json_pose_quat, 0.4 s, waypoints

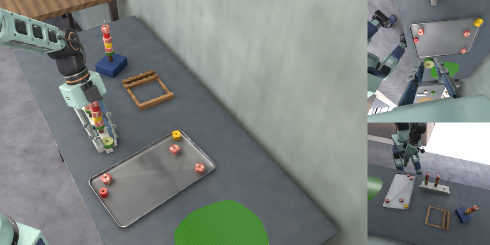R 398 -118 240, -16 -34 -93, 92 -40 -1, 33. Base. Camera -187 -550 1042, 65 22 -73, 33 -95 1
{"arm": {"position": [0.398, -0.118, 0.240], "rotation": [0.102, 0.821, 0.538, -0.163], "gripper": 0.033}, "base": [0.000, 0.000, 0.000]}

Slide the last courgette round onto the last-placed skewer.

{"arm": {"position": [0.492, -0.032, 0.278], "rotation": [0.132, 0.683, 0.706, -0.135], "gripper": 0.030}}
